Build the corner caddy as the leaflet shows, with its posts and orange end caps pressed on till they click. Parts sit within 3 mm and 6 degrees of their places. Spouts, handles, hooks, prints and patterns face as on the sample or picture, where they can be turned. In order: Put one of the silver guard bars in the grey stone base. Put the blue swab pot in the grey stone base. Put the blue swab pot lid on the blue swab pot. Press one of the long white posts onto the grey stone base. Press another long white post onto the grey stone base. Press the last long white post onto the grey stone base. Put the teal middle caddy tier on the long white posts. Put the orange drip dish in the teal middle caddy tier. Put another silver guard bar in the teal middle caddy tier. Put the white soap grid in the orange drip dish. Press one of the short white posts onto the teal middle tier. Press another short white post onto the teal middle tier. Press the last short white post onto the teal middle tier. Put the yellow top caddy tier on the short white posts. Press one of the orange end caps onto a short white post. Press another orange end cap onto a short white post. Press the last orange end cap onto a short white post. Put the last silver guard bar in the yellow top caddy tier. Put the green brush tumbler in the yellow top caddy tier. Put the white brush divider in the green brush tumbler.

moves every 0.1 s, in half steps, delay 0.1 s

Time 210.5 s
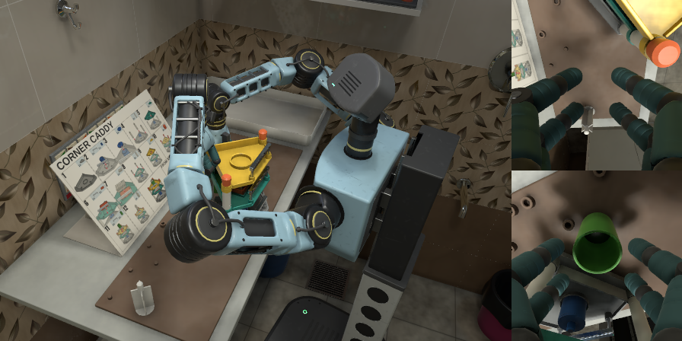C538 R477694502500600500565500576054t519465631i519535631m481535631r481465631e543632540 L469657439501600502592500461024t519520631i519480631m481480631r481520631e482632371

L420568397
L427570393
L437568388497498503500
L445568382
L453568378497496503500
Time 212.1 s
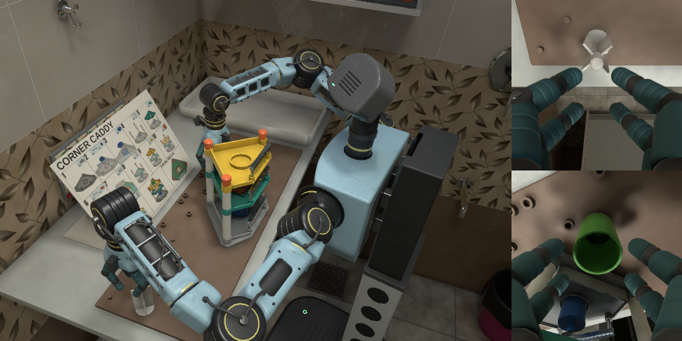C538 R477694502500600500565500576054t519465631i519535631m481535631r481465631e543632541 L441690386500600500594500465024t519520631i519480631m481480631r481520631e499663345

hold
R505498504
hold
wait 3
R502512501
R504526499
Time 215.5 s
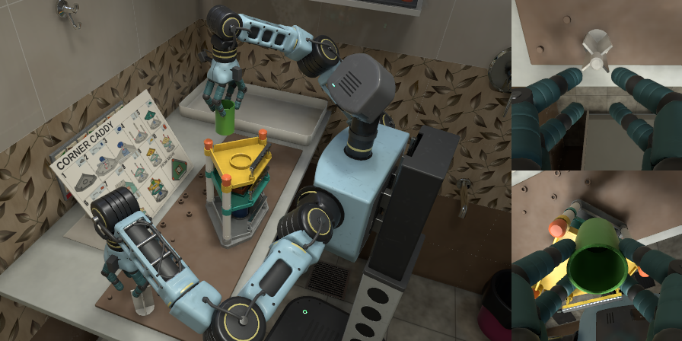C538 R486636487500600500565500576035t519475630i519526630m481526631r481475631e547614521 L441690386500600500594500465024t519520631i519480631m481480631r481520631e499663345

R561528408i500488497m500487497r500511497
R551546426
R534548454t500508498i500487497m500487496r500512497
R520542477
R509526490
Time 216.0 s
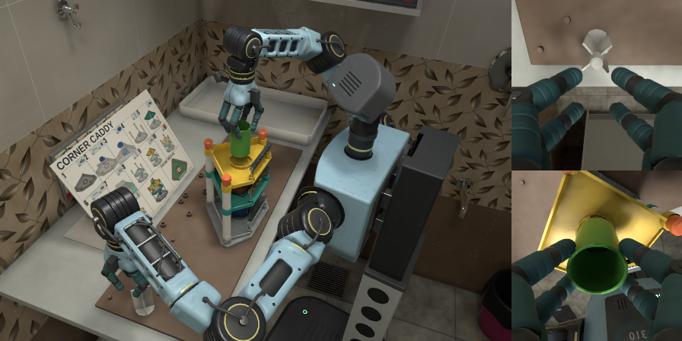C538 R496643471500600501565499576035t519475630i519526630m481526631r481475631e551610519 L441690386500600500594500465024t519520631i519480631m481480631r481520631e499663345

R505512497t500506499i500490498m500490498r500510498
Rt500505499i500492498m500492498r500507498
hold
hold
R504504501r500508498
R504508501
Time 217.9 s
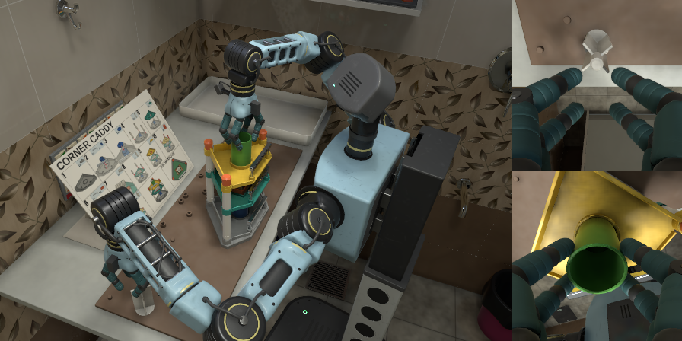C538 R497649470500600500565500576039t519473631i519528631m481528631r481473631e550611522 L441690386500600500594500465024t519520631i519480631m481480631r481520631e499663345

R506462508i500506500m500507500r500493500
R509446518t499495500m500504500
R516440543
R521444572e531486529
R528460603
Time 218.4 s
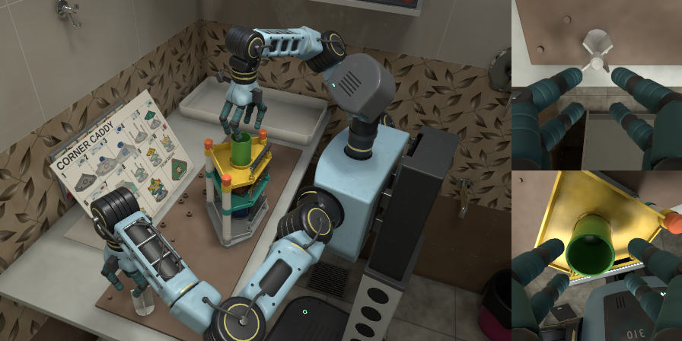C538 R498641473500600500565500576054t519465631i519535631m481535631r481465631e552610522 L441690386500600500594500465024t519520631i519480631m481480631r481520631e499663345

R533476626
R535494627
R532504615
R525510586
R517512558
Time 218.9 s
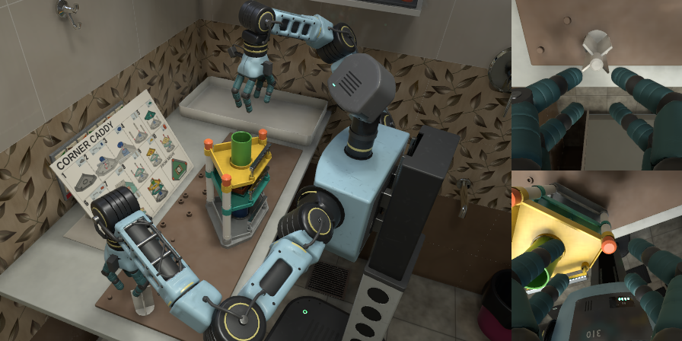C538 R504636498500600499565501576054t518464631i519535631m481535631r481465631e562610538 L441690386500600500594500465024t519520631i519480631m481480631r481520631e499663345

R511508531
hold
hold
hold
L503514503
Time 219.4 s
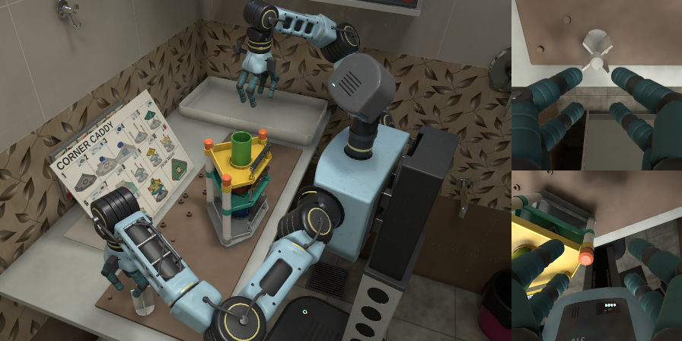C538 R506637505500600500565500576054t518464631i519535631m481535631r481465631e565612544 L441690386500600500594500465024t519520631i519480631m481480631r481520631e499663345

L503528503
L502536501
L502534501t500494500i500504500m500505500r500495500e504512499
L502526501e504512499
L504516501t500494500i500504500m500505500r500495500
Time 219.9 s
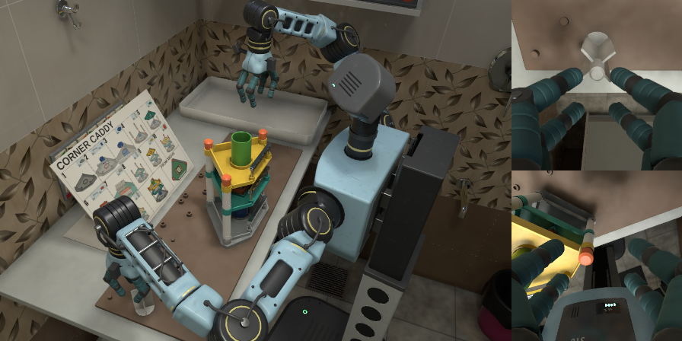C538 R506637505500600500565500576054t518464631i519535631m481535631r481465631e565612543 L441696386500600500594500465020t519518631i519481631m481481631r481519631e501665344

Lt500495500i500504500m500505500r500494500
L504502501i500504500m500505500r500495500
Li500504500
Lt500497499i500503499m500503499r500496499
Lt500492496i500510495m500510495r500490495
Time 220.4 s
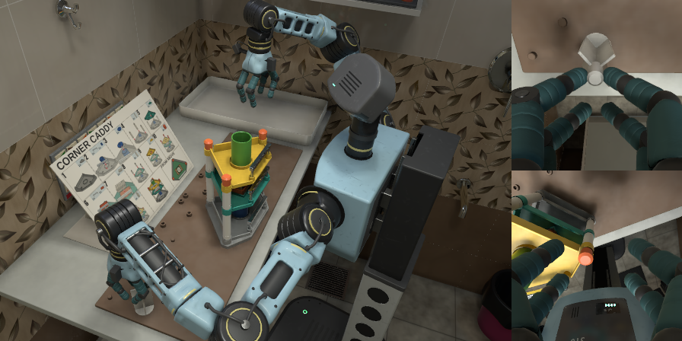C538 R506637505500600500565500576054t518464631i519535631m481535631r481465631e565612543 L441698386500600500594500465011t519512632i519485631m481488631r481512631e501666344

L502498501t500490495i500513494m500512494r500488494
L502492501t500492497i500511496m500508496r500492496
L503482503i500512496m500506498r500494498
L504464514500502500500t500492497i500514495m500507497r500493497
L505446529500506500500
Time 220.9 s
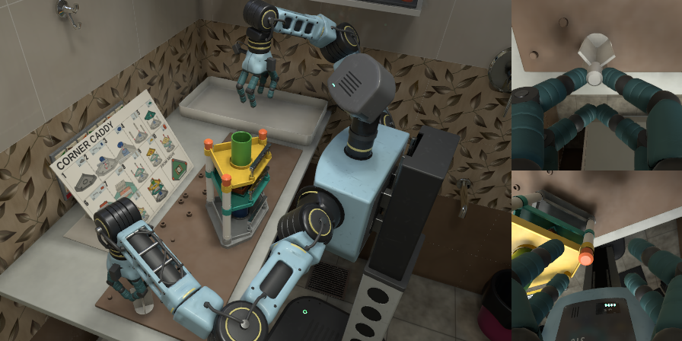C538 R506637505500600500565500576054t518464631i519535631m481535631r481465631e565612543 L441696386500600500594500465009t519511631i519486631m481493628r481506629e501666344

R504500501 L508428553500510500500i500512495m500506497r500494497
L511418577500516500500t500492497i500511496m500505498r500495498
L516410595500520500500t500493497i500510496m500504498r500496498
L518408607500522500500m500504499
L523406610500524500500t500494498m500503499e450422558
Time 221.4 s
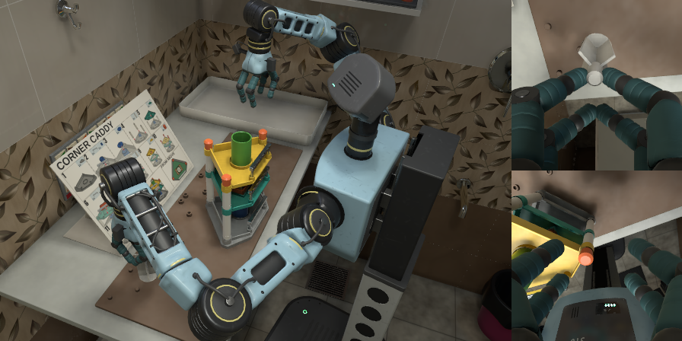C538 R506638505500600500565500576054t518464631i519535631m481535631r481465631e565612544 L443680401500600500590500456009t519511631i519486631m481493628r481506629e493657350

L527404612500524500500i500510497r500497499
L532404609502526501500
L539404607503526499500i500509497
L547404603503526499500m500503499e480420576
L552404601500524500500t500495498i500508497m500502499r500498499e493414575
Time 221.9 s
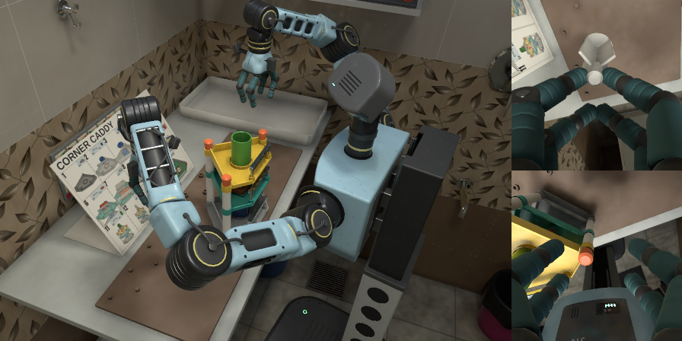C538 R506638505500600500565500576054t518464631i519535631m481535631r481465631e565612544 L449659425500600500579500439009t519511631i519486631m481493629r481506629e483640364

L559404597502524501500m500501499e507410576
L567404593502524501500i500507497r500499499e518412575
L573404586502526501500t500496499m500501500e529414574
L579404582502526501500e541414574
L584408577500524500500t500495498i500509497m500502499r500498499e555416572
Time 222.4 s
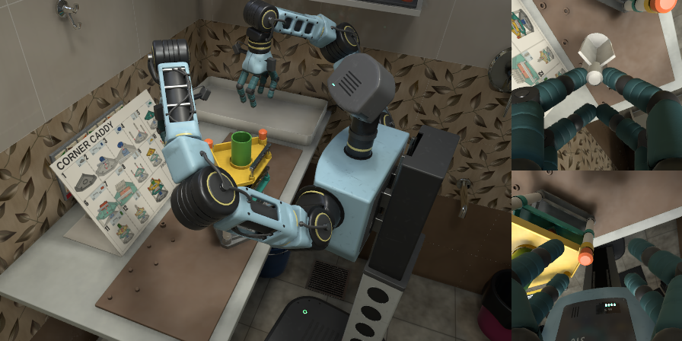C538 R506637505500600500565500576054t518464631i519535631m481535631r481465631e565612543 L463637446500600500566500425009t519511631i519486631m481493629r481507629e485621381

L591412575500524500500m500503499r500497499e565420571
L596424573500524500500i500508497m500502499r500498499e566432569
L600440570502524501500e560448563
L592468561503522499500e537472550
L576490550503520499500e516488536
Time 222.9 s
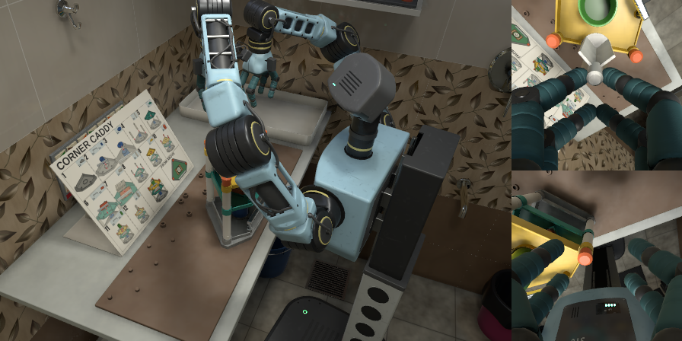C538 R506638505500600500565500576054t518464631i519535631m481535631r481465631e565612543 L483620462499600499551500414009t519511631i519486631m481493629r481507629e498604396

L552508534501514498500
L532516519
L517512507501504498500
L508506501
hold
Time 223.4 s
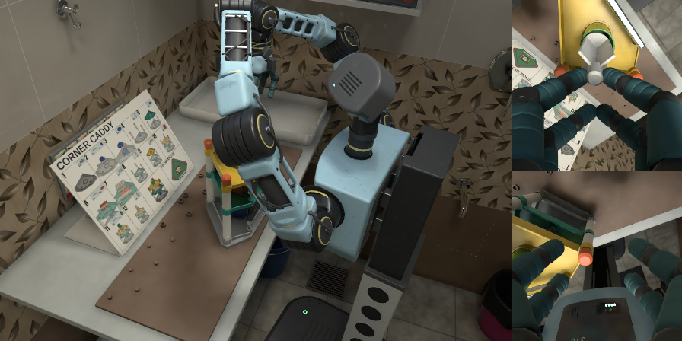C538 R506638505500600500565500576054t518464631i519535631m481535631r481465631e565612543 L492622468500600500544500410009t519511631i519486631m481493629r481507629e501602401

hold
hold
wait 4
L503502497501498503500
L504506495e491504495
L504510495501496503500e485508493
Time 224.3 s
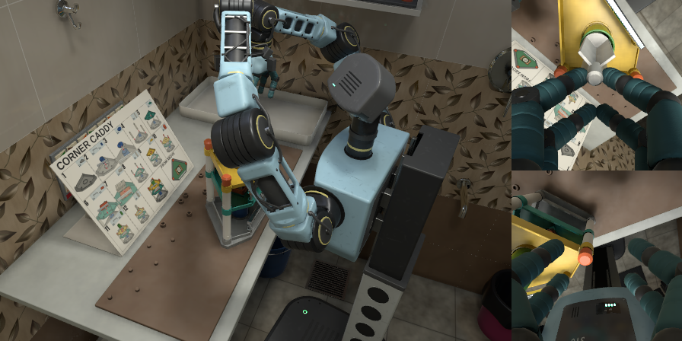C538 R506638505500600500565500576054t518464631i519535631m481535631r481465631e565612543 L492622468500600500544500410009t519511631i519486631m481493629r481507629e500602400

L503512497e482510496
L503514497
L503516499
L503518499
L503516499
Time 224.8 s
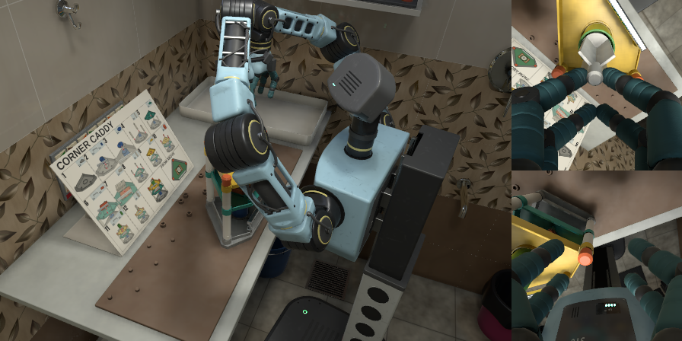C538 R506638505500600500565500576054t518464631i519535631m481535631r481465631e565612543 L493625467499600501546501411009t519511631i519486631m481493629r481507629e498604399

L503510499
Li500509496m500503499r500497499
hold
hold
L503512499i500509497
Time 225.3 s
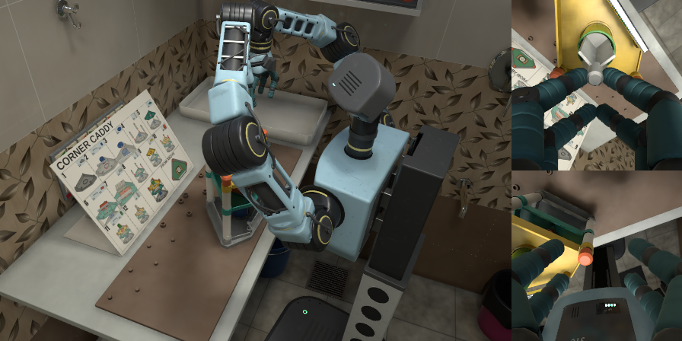C538 R506637505500600500565500576054t518464631i519535631m481535631r481465631e565612543 L493627467499600501546501411009t519511631i519486630m481493629r481506629e497605398

L503526499t500494498
L503546499
L503562499
L503566499e485514482
L503560499e488512486
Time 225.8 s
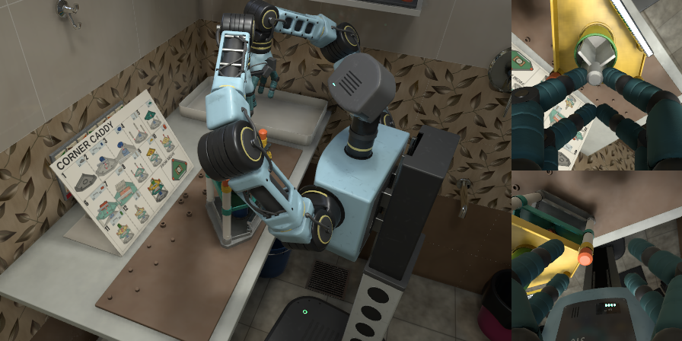C538 R506637505500600500565500576054t518464631i519535631m481535631r481465631e565612543 L493635467499600501546501411009t519511631i519486631m481493629r481506629e494607395

L503544499e493508489
L503530499t500495498i500508497m500502499r500498499
hold
hold
hold
